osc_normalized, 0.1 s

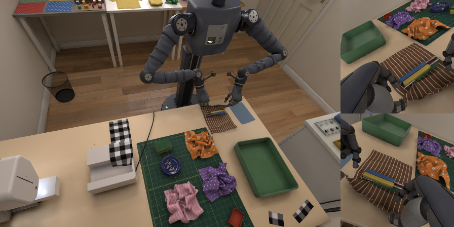R 342 -62 796, 3 31 -95, 100 -9 0, 12, tips 15 28 124, 15 66 125, 6 44 74, -10 40 66, -21 39 60. L 381 71 811, -7 -30 -95, -97 24 0, 14, tips 15 -26 125, 15 -67 126, 6 -43 74, -10 -41 66, -21 -39 60. Base. Camera 954 -574 1677, -54 23 -81, 28 96 8

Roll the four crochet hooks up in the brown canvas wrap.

[-0.007, 0.018, -0.005, 0.016, 0.003, 0.000, 1.00, 0.000, 0.065, -0.013, 0.007, -0.058, -0.013, 0.000, 0.000, -0.013, 0.001, 0.000, -0.013, -0.004, 0.001, -0.011, -0.005, 0.001, -0.009, -0.027, 0.005, -0.001, 0.72, 0.000, 0.000, 0.000, 0.000, 0.000, 0.000, 0.000, 0.000, 0.000, 0.000, 0.000, 0.000, 0.000, 0.000, 0.000, 0.000, 0.000, 0.000]
